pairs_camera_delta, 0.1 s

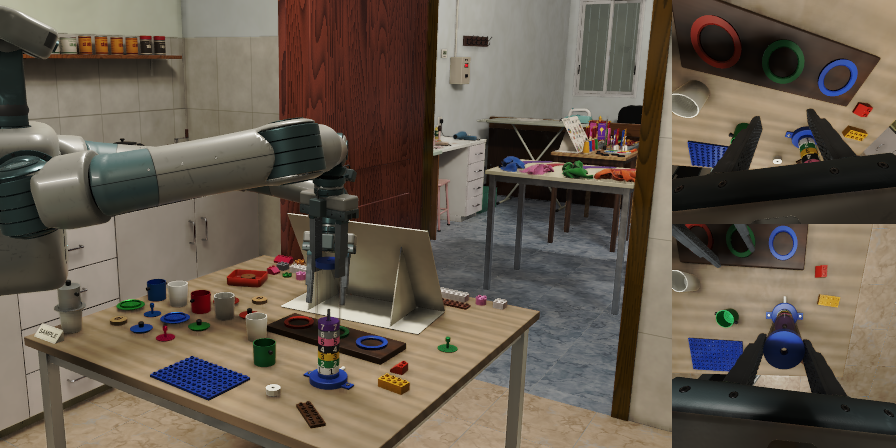R -17 96 1546, -1 97 23, 75 16 -64, 56. L -26 187 1765, -7 99 -11, 98 5 -19, 71. Base. Camera 710, 1 -97 -23

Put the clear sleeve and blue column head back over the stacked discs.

R: position x=+0 y=+42 z=+9 grip=-8 | L: position x=+0 y=+0 z=+0 rotation rx=+0.1 ry=+0.0 rz=+0.0 | base forward=+0 left=+0 turn_left=+0.0
